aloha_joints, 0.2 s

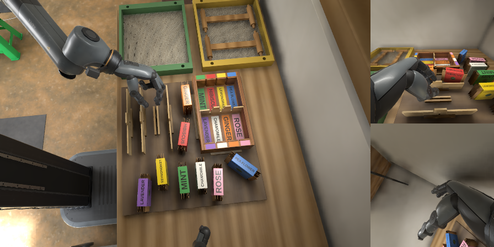R joints -19 7 -5 139 7 -39 102, 530 -241 336, 75 66 1, 64 -72 -26, 96, tips 17 -13 122, 29 106 124, 6 107 125, -18 107 121. L joints -17 63 -40 136 -11 -40 106, 400 139 125, 16 -56 -81, -96 -27 0, 18, tips 16 -30 123, 25 -64 125, 6 -64 124, -13 -41 66. Torso joints 799. Camera 471 -152 722, 3 34 -94, 99 -10 0
[-0.302, 1.094, -0.698, 2.376, -0.197, -0.692, 1.846, 0.18, 0.016, -0.030, 0.123, 0.025, -0.064, 0.125, 0.006, -0.064, 0.124, -0.013, -0.041, 0.066, -0.324, 0.127, -0.092, 2.422, 0.124, -0.676, 1.783, 1.00, 0.017, -0.013, 0.122, 0.029, 0.106, 0.124, 0.006, 0.107, 0.125, -0.018, 0.107, 0.121, 0.799]

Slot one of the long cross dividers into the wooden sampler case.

[-0.317, 1.286, -0.700, 2.385, -0.103, -0.468, 1.778, 0.18, 0.017, -0.030, 0.123, 0.025, -0.064, 0.125, 0.006, -0.063, 0.124, -0.013, -0.041, 0.067, -0.322, 0.126, -0.092, 2.422, 0.123, -0.679, 1.784, 1.00, 0.017, -0.013, 0.122, 0.029, 0.106, 0.124, 0.006, 0.107, 0.125, -0.018, 0.107, 0.121, 0.798]
